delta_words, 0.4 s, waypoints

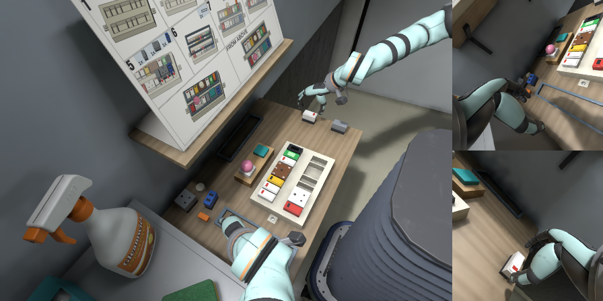R 206 610 617, 0 100 0, -82 0 57, 54, tips 12 6 104, 18 72 105, 3 73 105. L -47 549 171, 0 100 0, 58 0 -81, 50, tips 13 -8 104, 17 -71 106, 4 -71 105. Base. Camera 671, -11 79 61, 99 14 0

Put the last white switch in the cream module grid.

R left 1 down 24 tipaway 0 close 1t500500500i500501500m500500500 L right 0 open 1t500500500i500500500m500500500
